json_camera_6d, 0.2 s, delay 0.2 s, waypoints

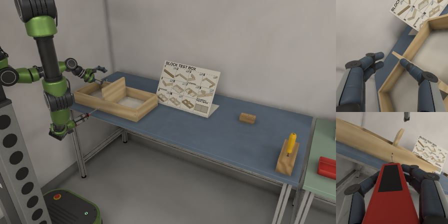R -522 35 1648, 52 -39 76, 75 -22 -62, 35, tips 0 -26 144, 12 25 146, -12 26 146. L -411 -240 1753, 71 -13 69, 24 97 -7, 34, tips 0 26 146, 12 -25 147, -12 -25 147. Base. Camera 905, -1 -86 -50
{"right": {"position": [-0.522, 0.035, 1.648], "rotation": [-0.411, -0.893, -0.182, 0.751, -0.218, -0.623], "gripper": 0.035, "thumb": [0.000, -0.026, 0.144], "index": [0.012, 0.025, 0.146], "middle": [-0.012, 0.026, 0.146]}, "left": {"position": [-0.411, -0.240, 1.753], "rotation": [0.659, -0.216, -0.720, 0.240, 0.968, -0.071], "gripper": 0.034, "thumb": [0.000, 0.026, 0.146], "index": [0.012, -0.025, 0.147], "middle": [-0.012, -0.025, 0.147]}, "base": [0.000, 0.000, 0.000]}

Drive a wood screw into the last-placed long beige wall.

{"right": {"position": [-0.522, 0.036, 1.648], "rotation": [-0.413, -0.893, -0.178, 0.744, -0.218, -0.631], "gripper": 0.020, "thumb": [0.000, 0.013, 0.125], "index": [0.012, -0.009, 0.129], "middle": [-0.012, -0.008, 0.133]}, "left": {"position": [-0.397, -0.245, 1.760], "rotation": [0.685, -0.660, -0.308, 0.555, 0.747, -0.366], "gripper": 0.034, "thumb": [0.000, 0.026, 0.146], "index": [0.012, -0.025, 0.147], "middle": [-0.012, -0.025, 0.147]}, "base": [0.000, 0.001, 0.000]}
